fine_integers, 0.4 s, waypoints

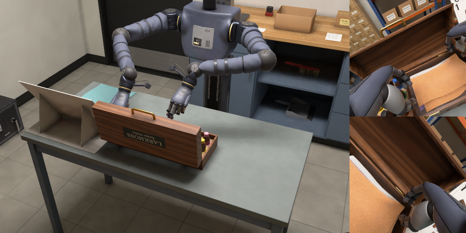R 719 -122 903, 10 -9 -99, 97 23 8, 30, tips 15 25 124, 23 69 126, 7 70 125, -10 41 65, -22 39 59. L 615 95 951, 9 -23 -97, -99 -10 -6, 30, tips 15 -24 124, 24 -69 126, 6 -69 125, -10 -41 66, -21 -39 60. Base. Camera 1839 814 1885, -72 -42 -56, -49 87 -1
71918,-12211,90302,18679,23507,-126,2978,1511,2462,12433,2340,6922,12575,660,6957,12507,-999,4069,6540,-2154,3889,5931,61467,9499,95082,22210,-20264,3397,2989,1490,-2438,12408,2363,-6905,12572,645,-6948,12539,-993,-4063,6592,-2136,-3884,5952,0,0,0

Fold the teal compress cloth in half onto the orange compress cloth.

67845,-15864,92848,18579,24346,240,3021,1518,2440,12458,2338,6927,12573,679,6969,12543,-1002,4082,6510,-2111,3928,5891,59208,5667,94792,23065,-19500,3235,4668,1486,-1446,12410,2364,-7876,12575,646,-7919,12541,-995,-4066,6609,-2109,-3888,5950,0,0,-4
